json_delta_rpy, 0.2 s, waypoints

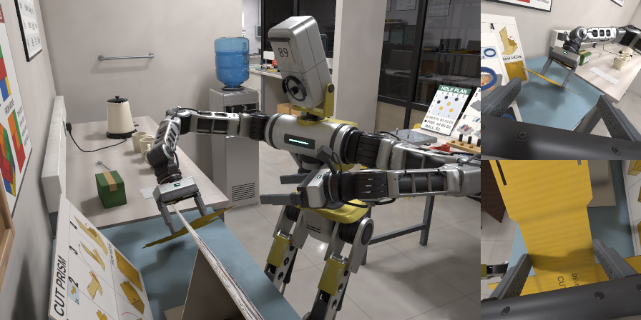R 529 -52 118, 11 69 -72, 99 -16 0, 89. L 449 177 258, 28 -93 -22, -96 -29 0, 110. Base. Camera 1078 677 615, -68 -66 -33, -69 72 -2

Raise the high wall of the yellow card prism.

{"right": {"position": {"x": -12.0, "y": 11.5, "z": 11.7}, "rotation": {"roll": 6.0, "pitch": -0.9, "yaw": 2.9}, "grip": 0.72}, "left": {"position": {"x": 5.4, "y": -14.7, "z": -18.3}, "rotation": {"roll": -2.6, "pitch": -0.9, "yaw": -2.7}}, "base": {"forward": -0.2, "left": 0.0, "turn_left": 0.0}}
